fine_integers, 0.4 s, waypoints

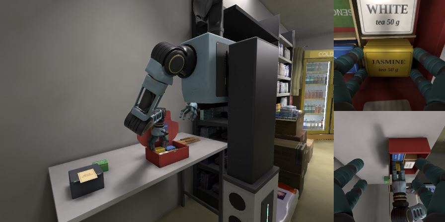R 452 -223 218, 1 57 -82, -100 2 0, 73, tips 19 -44 131, 19 45 131, -19 44 131, -19 -44 131. L 418 61 67, 3 7 -100, 2 100 7, 66, tips 19 40 131, 19 -43 131, -19 -42 131, -19 40 131. Base. Camera -344 564 398, 79 -60 -11, -61 -79 -3
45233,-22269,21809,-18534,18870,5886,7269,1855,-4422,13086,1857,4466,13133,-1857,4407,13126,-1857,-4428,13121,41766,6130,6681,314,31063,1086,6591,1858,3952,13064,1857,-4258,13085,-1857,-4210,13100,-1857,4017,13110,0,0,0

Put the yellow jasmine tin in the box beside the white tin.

45222,-22269,21815,-18534,18867,5888,7294,1855,-4447,13132,1857,4431,13132,-1857,4449,13124,-1857,-4422,13119,41726,6158,5719,312,31042,1061,5133,1856,2180,12799,1857,-1491,12685,-1857,-1470,12706,-1857,1455,12712,0,1,-1
